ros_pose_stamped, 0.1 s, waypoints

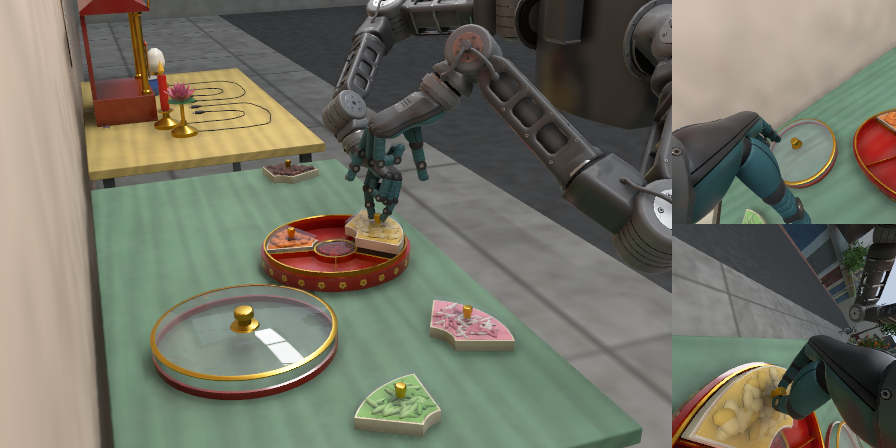R 398 -156 84, 24 23 -94, -61 79 4, 4, tips 16 33 124, 16 58 125, 7 45 62, -10 43 56. L 493 130 272, 8 -11 -99, -99 11 -9, 72, tips 15 12 123, 15 -106 124, 6 -44 75, -10 -40 66. Base. Camera 903 1156 648, -28 -88 -38, -95 31 -3
right_pose: {position: {x: 0.3977, y: -0.1560, z: 0.0841}, orientation: {x: -0.313, y: 0.935, z: 0.071, w: 0.152}}
right_gripper: {position: 0.0036}
right_thumb: {thumb_x: 0.0155, thumb_y: 0.0329, thumb_z: 0.1242}
right_index: {index_x: 0.0158, index_y: 0.0581, index_z: 0.1254}
right_middle: {middle_x: 0.0067, middle_y: 0.0448, middle_z: 0.0624}
right_ring: {ring_x: -0.0100, ring_y: 0.0431, ring_z: 0.0559}
left_pose: {position: {x: 0.4929, y: 0.1304, z: 0.2719}, orientation: {x: 0.663, y: -0.745, z: 0.068, w: 0.005}}
left_gripper: {position: 0.0718}
left_thumb: {thumb_x: 0.0151, thumb_y: 0.0123, thumb_z: 0.1230}
left_index: {index_x: 0.0153, index_y: -0.1055, index_z: 0.1238}
left_middle: {middle_x: 0.0062, middle_y: -0.0435, middle_z: 0.0748}
left_ring: {ring_x: -0.0101, ring_y: -0.0403, ring_z: 0.0661}
base: {forward: 0.0000, left: 0.0000, turn_left: 0.000}

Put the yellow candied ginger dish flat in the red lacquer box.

right_pose: {position: {x: 0.3950, y: -0.1563, z: 0.0778}, orientation: {x: -0.313, y: 0.935, z: 0.071, w: 0.152}}
right_gripper: {position: 0.0000}
right_thumb: {thumb_x: 0.0170, thumb_y: 0.0476, thumb_z: 0.1193}
right_index: {index_x: 0.0177, index_y: 0.0448, index_z: 0.1205}
right_middle: {middle_x: 0.0067, middle_y: 0.0447, middle_z: 0.0622}
right_ring: {ring_x: -0.0099, ring_y: 0.0422, ring_z: 0.0559}
left_pose: {position: {x: 0.4930, y: 0.1304, z: 0.2720}, orientation: {x: 0.663, y: -0.745, z: 0.068, w: 0.005}}
left_gripper: {position: 0.0713}
left_thumb: {thumb_x: 0.0150, thumb_y: 0.0119, thumb_z: 0.1231}
left_index: {index_x: 0.0156, index_y: -0.1057, index_z: 0.1242}
left_middle: {middle_x: 0.0057, middle_y: -0.0428, middle_z: 0.0746}
left_ring: {ring_x: -0.0101, ring_y: -0.0403, ring_z: 0.0660}
base: {forward: -0.0007, left: 0.0001, turn_left: 0.000}
